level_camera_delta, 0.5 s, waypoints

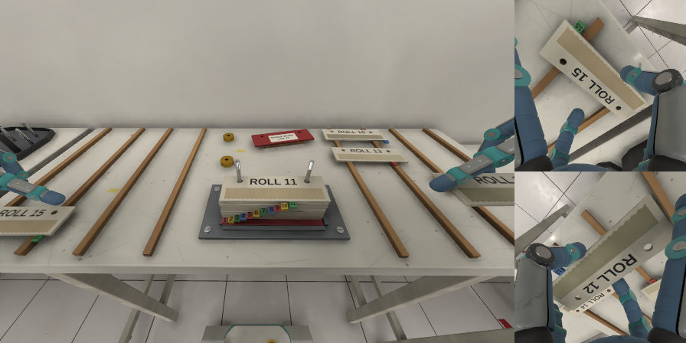R 287 142 129, 0 100 0, -2 0 100, 42, tips 0 -28 123, 86 0 117, 0 27 123, -83 0 119. L -353 186 135, 0 100 0, 2 0 -100, 56, tips 0 35 123, 95 0 110, 0 -35 123, -93 0 111. Base. Head 0 43. Camera 233, 0 68 73, 100 0 0

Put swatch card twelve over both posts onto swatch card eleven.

R382468499500501500485t500506498i496500503m500492497r497500497 L500500500500500500501t500500500i502500499m500500500r497500497 B500500500
